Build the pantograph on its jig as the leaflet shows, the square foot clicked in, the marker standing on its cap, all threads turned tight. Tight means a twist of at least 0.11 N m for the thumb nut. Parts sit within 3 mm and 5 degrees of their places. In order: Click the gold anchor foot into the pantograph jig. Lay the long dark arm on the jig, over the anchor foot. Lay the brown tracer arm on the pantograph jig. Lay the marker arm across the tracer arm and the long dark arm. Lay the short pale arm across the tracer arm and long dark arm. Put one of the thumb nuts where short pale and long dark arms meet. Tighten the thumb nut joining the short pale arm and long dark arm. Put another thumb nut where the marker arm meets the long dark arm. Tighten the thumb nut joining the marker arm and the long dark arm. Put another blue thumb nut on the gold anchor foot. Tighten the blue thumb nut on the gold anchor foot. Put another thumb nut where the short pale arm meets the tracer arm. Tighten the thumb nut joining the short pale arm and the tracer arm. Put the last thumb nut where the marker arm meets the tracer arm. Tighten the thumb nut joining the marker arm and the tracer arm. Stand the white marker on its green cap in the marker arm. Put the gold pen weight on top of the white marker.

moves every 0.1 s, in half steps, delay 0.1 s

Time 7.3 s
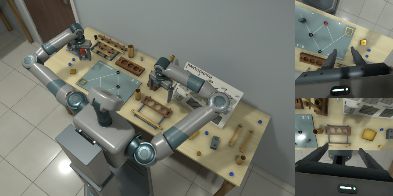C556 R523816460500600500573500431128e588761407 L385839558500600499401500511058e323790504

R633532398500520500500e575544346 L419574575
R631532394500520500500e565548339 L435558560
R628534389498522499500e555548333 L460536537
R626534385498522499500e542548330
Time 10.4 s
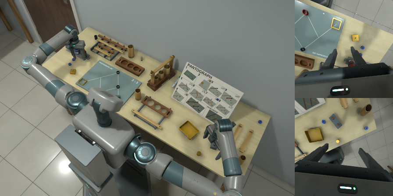C556 R586837386499600500537500407128e583788303 L369850569499600500401499511058e315791501

B465530500
B472525500
B485514500
hold
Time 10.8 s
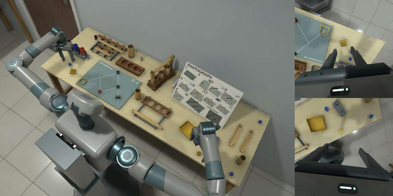C556 R567835383501600500537500407128e568788300 L350850565501600500401501511058e300791499

hold
hold
hold
hold
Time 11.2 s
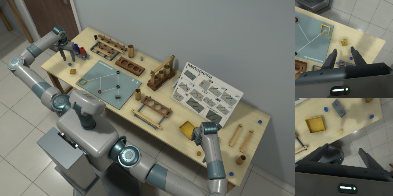C556 R570836383500600500537500407128e569788300 L353850566499600500401499511058e301791499

hold
hold
hold
hold
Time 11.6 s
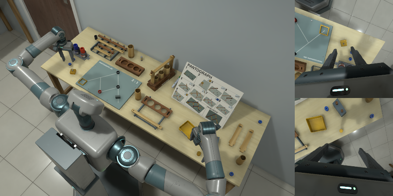C556 R569836383500600500537500407128e569788300 L352850566500600500401500511058e301791499

hold
hold
L498526499
L500554497
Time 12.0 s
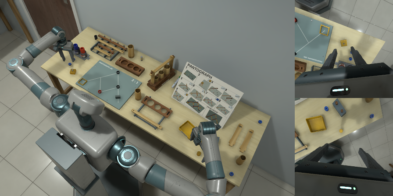C556 R569836383500600500537500407128e569788300 L352850566500600500401500511058e301791499

L500588497
L500606497
L497602497
L497584497
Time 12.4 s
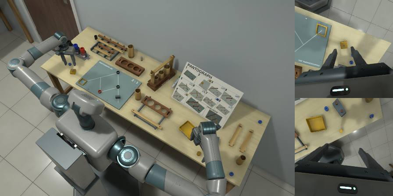C556 R569836383500600500537500407128e569788300 L352866566499600500401499511058e301792499

L497552497
hold
hold
L500500497
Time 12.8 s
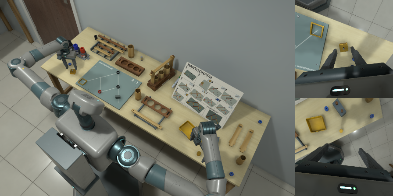C556 R569836383500600500537500407128e569788300 L352872566500600500401500511058e301792499

hold
hold
L500514497
L500528497500498500500
L500540497
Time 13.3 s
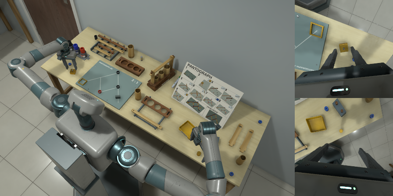C556 R569836383500600500537500407128e569788300 L352874565500600500401500511058e301793499

L498542499
L498534499
L498524499
L500512497
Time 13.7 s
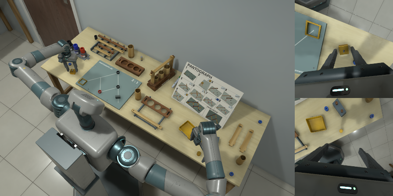C556 R569836383500600500537500407128e569788300 L352880565500600500401500510058e302793500

hold
hold
hold
L500498497501500498460
L498498499501500498460
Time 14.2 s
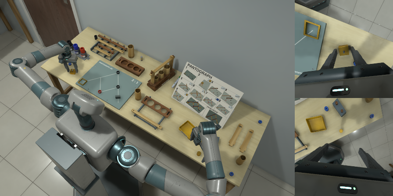C556 R569836383500600500537500407128e569788300 L352881565500600500401500510058e302793500

L498498499500500500460
L498498499500500500490
L500498500500500500490
L500498500500500500490
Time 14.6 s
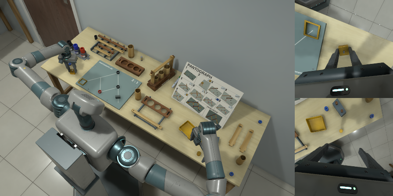C556 R570836383500600500537500407128e569788300 L352881565500600500401500510039e302793500

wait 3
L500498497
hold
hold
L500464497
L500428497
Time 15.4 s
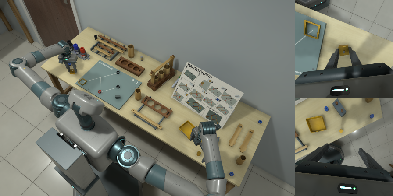C556 R569836383500600500537500407128e569788300 L352881565500600500401500510039e302793500

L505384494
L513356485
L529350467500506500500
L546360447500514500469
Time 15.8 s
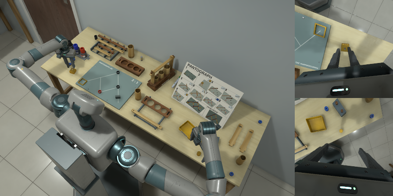C556 R569836383500600500537500407128e569788300 L354861564500600501401500511029e300791498

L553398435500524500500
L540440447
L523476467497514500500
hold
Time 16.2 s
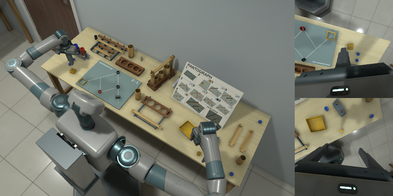C556 R570836383500600500537500407128e569788300 L361848556500600501402500521000e299790497

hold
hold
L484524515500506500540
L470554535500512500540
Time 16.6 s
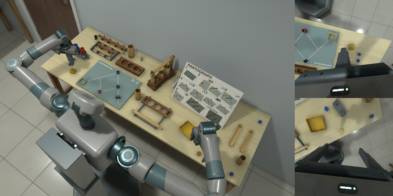C556 R570836383500600500537500407128e569788300 L361849556500600500403500522000e300790497

L453590554500518500540
L445610564500520500530
L454610553502518501500
L468598533
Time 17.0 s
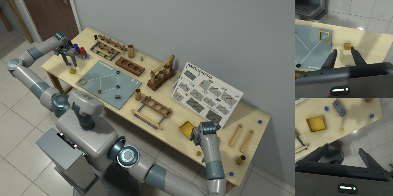C556 R569836383500600500537500407128e569788300 L354864565500600499405501532058e301792499

L484564515
L493534505503502500500
hold
hold
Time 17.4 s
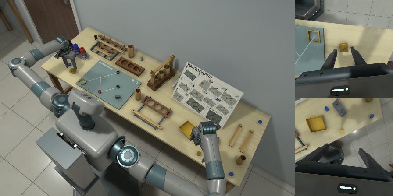C556 R569836383500600500537500407128e569788300 L352873567500600500406500534058e301792499

hold
hold
L500512497
L498526499
L498538499
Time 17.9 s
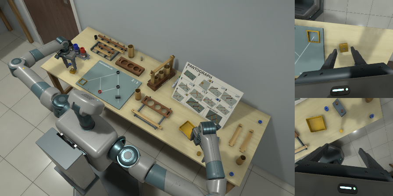C556 R569836383500600500537500407128e569788300 L352874567500600500406500534058e301792499

L500540500
L500534500
L500524497
hold
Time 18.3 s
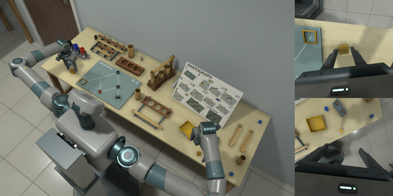C556 R569836383500600500537500407128e569788300 L352880567500600500406500534058e302793500

L500504497
hold
hold
L500498500500500500460
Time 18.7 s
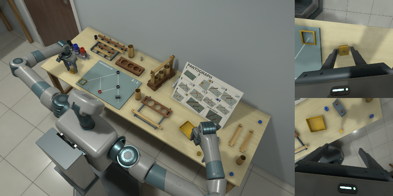C556 R569836383500600500537500407128e569788300 L352881567500600500406500534058e302793500

L500498500500500500460
L498498499500500500460
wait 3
L498464499
L500428497
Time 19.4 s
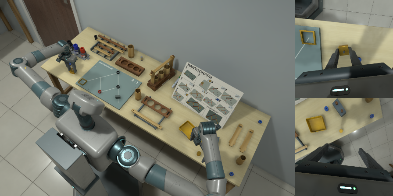C556 R570836383500600500537500407128e569788300 L352881567500600500406500534039e302793500

L507384492501502498500
L513358482500506500500
L529350464500512500500
L548358444500520500500
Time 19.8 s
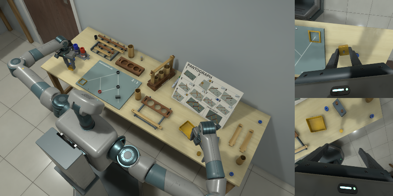C556 R569836383500600500537500407128e569788300 L353865566500600500407500536039e300791498

L571394418500526500500
L585436399500530500500
L590498390499530502500
L588548396498526499500
